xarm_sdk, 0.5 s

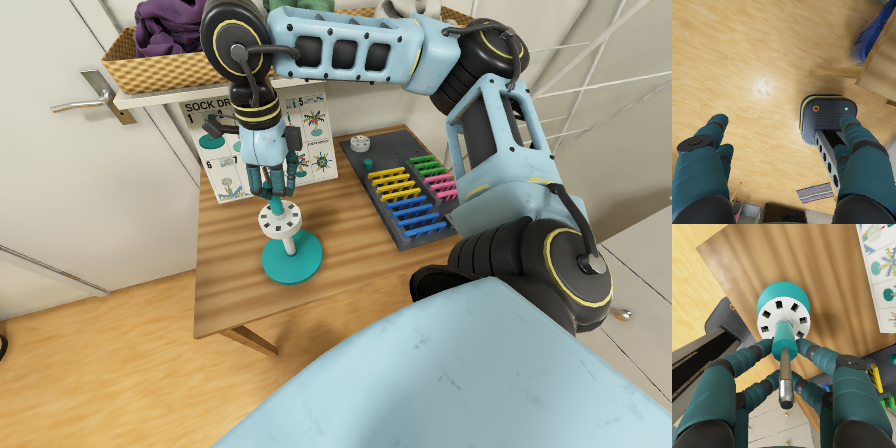R 407 -146 274, 1 0 -100, 68 -73 1, 18, tips 19 -17 131, 19 18 131, -19 5 127, -19 -5 127. L 353 379 236, 0 0 -100, 0 -100 0, 112, tips 19 66 131, 19 -66 131, -19 -66 131, -19 66 131. Base. Head -38 54. Camera 110 -44 571, 46 -36 -81, -62 -79 0
right.set_servo_cartesian([407.2, -145.5, 274.4, 179.5, -0.1, 43.2])
right.set_gripper_position(140)
right.move_thumb(18.5, -16.5, 130.7)
right.move_index(18.6, 18.0, 130.9)
right.move_middle(-18.6, 5.4, 126.9)
right.move_ring(-18.6, -5.5, 126.8)
left.set_servo_cartesian([353.3, 378.6, 236.4, 179.9, 0.1, 0.1])
left.set_gripper_position(850)
left.move_thumb(18.6, 66.1, 131.0)
left.move_index(18.6, -66.1, 131.0)
left.move_middle(-18.6, -66.1, 131.0)
left.move_ring(-18.6, 66.1, 131.0)
base.move(0.0, 0.0, 0.0)
head.move(-38.0, 54.0)

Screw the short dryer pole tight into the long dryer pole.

right.set_servo_cartesian([405.4, -124.3, 275.0, 179.2, -0.1, -29.3])
right.set_gripper_position(25)
right.move_thumb(18.5, -0.6, 124.7)
right.move_index(18.6, -4.9, 120.9)
right.move_middle(-18.6, -4.5, 121.9)
right.move_ring(-18.6, 4.5, 121.8)
left.set_servo_cartesian([353.7, 378.7, 236.3, 179.9, 0.1, 0.1])
base.move(0.1, -0.1, 0.0)
